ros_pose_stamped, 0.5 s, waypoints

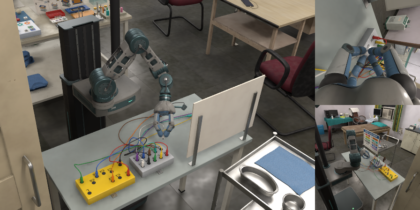R 506 52 88, 57 -50 -65, -18 -85 50, 14, tips 0 -18 157, 15 0 155, 0 15 155, -19 0 157. Base. Camera 1520 -892 1289, -60 53 -60, 63 77 5
pose: {position: {x: 0.5061, y: 0.0522, z: 0.0881}, orientation: {x: 0.907, y: 0.000, z: 0.317, w: 0.277}}
gripper: {position: 0.0137}
thumb: {thumb_x: 0.0000, thumb_y: -0.0178, thumb_z: 0.1570}
index: {index_x: 0.0152, index_y: 0.0000, index_z: 0.1554}
middle: {middle_x: 0.0000, middle_y: 0.0149, middle_z: 0.1554}
ring: {ring_x: -0.0185, ring_y: 0.0000, ring_z: 0.1571}
base: {forward: 0.0000, left: 0.0000, turn_left: 0.000}

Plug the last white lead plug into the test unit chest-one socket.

pose: {position: {x: 0.5191, y: 0.0238, z: 0.0640}, orientation: {x: 0.906, y: 0.002, z: 0.301, w: 0.297}}
gripper: {position: 0.0110}
thumb: {thumb_x: 0.0000, thumb_y: -0.0166, thumb_z: 0.1558}
index: {index_x: 0.0157, index_y: 0.0000, index_z: 0.1553}
middle: {middle_x: 0.0000, middle_y: 0.0155, middle_z: 0.1553}
ring: {ring_x: -0.0150, ring_y: 0.0000, ring_z: 0.1557}
